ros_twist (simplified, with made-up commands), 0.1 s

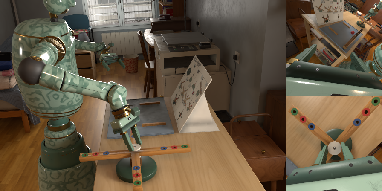R 380 -572 897, 27 -23 -94, -65 -76 0, 43. L 355 307 947, 41 -78 -47, -85 -51 11, 110. Base. Camera 320 -1533 1486, 10 92 -38, 99 -13 -6

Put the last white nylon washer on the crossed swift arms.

right_twist: {linear: {x: -0.002, y: -0.003, z: -0.022}, angular: {x: 0.00, y: 0.00, z: 0.00}}
right_gripper: {position: 0.033}
left_twist: {linear: {x: 0.000, y: 0.000, z: 0.000}, angular: {x: 0.00, y: 0.00, z: 0.00}}
left_gripper: {position: 0.110}
cmd_vel: {linear: {x: 0.000, y: 0.000}, angular: {z: 0.00}}
